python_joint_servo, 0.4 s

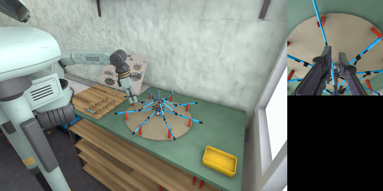R joints -64 106 74 131 71 77 -15, 595 -85 128, 14 -20 -97, 82 57 0, 14. Torso joints 597. Base. Camera 25 -530 562, 73 48 -50, 54 -84 -1
arm.servo_j([-1.113, 1.851, 1.285, 2.294, 1.240, 1.349, -0.267])
arm.gripper.move(0.014)
torso.move(0.597)
base.move(0.000, 0.000, 0.000)

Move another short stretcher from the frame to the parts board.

arm.servo_j([-0.876, 1.882, 1.343, 2.187, 1.339, 1.334, -0.569])
arm.gripper.move(0.013)
torso.move(0.599)
